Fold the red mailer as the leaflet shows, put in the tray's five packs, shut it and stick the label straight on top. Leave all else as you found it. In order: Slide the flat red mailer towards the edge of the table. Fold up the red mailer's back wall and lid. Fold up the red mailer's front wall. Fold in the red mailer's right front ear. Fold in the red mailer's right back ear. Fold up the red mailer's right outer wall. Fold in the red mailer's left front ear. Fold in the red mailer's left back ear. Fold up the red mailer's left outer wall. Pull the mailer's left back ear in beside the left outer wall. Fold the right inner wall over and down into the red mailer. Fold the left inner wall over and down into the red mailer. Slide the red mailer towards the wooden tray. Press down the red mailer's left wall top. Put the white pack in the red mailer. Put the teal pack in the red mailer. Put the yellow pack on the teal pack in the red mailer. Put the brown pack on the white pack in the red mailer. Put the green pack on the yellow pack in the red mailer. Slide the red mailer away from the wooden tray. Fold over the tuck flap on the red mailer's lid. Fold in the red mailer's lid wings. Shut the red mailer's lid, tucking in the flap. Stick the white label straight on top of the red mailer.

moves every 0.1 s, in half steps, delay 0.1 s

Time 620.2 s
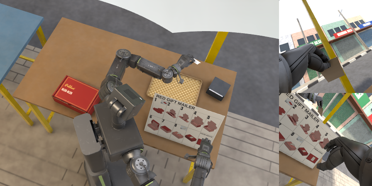C563 R597872365508598519541479589050t513508605i517571605m504571605r489571602l478570593e555840266 L596860496573550546471584454000t513468604i518459605m504458605r490457602l477460591e490863498

B461524543
B454527550
B449529556
B444531561
B441534565
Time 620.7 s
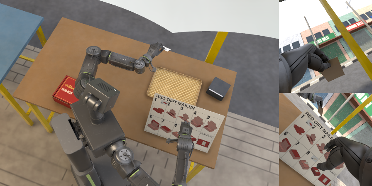C563 R571872389505598520525479595050t513508605i517571605m504571605r489571602l478570593e547840284 L547860519564550558480584450000t513468604i518459605m504458605r490457602l477460591e446863503

B438535568
B436536570
B435536570
B436536570
B437535568
